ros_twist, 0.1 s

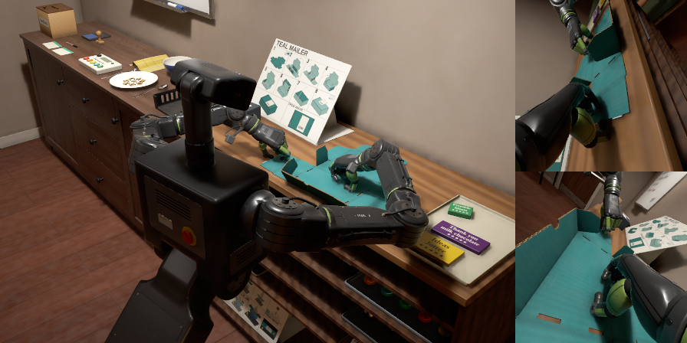R 547 -34 3, 6 20 -98, 18 96 21, 16, tips 18 23 106, 18 65 108, 6 43 75, -9 40 66, -21 39 60. L 547 220 1, 37 -5 -93, -23 96 -14, 13, tips 16 -27 107, 17 -66 107, 6 -43 74, -10 -40 66, -22 -39 59. Base. Camera -675 -811 878, 64 59 -50, 67 -74 -1

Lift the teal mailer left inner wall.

right_twist: {linear: {x: 0.001, y: 0.003, z: -0.001}, angular: {x: 0.00, y: 0.00, z: 0.00}}
right_gripper: {position: 0.020}
right_thumb: {thumb_x: 0.000, thumb_y: 0.000, thumb_z: 0.000}
right_index: {index_x: 0.000, index_y: 0.000, index_z: 0.000}
right_middle: {middle_x: 0.000, middle_y: 0.000, middle_z: 0.000}
right_ring: {ring_x: 0.000, ring_y: 0.000, ring_z: 0.000}
right_little: {little_x: 0.000, little_y: 0.000, little_z: 0.000}
left_twist: {linear: {x: 0.000, y: 0.000, z: 0.000}, angular: {x: 0.00, y: 0.00, z: 0.00}}
left_gripper: {position: 0.014}
left_thumb: {thumb_x: 0.000, thumb_y: 0.000, thumb_z: 0.000}
left_index: {index_x: 0.000, index_y: 0.000, index_z: 0.000}
left_middle: {middle_x: 0.000, middle_y: 0.000, middle_z: 0.000}
left_ring: {ring_x: 0.000, ring_y: 0.000, ring_z: 0.000}
left_little: {little_x: 0.000, little_y: 0.000, little_z: 0.000}
cmd_vel: {linear: {x: 0.000, y: 0.000}, angular: {z: 0.00}}
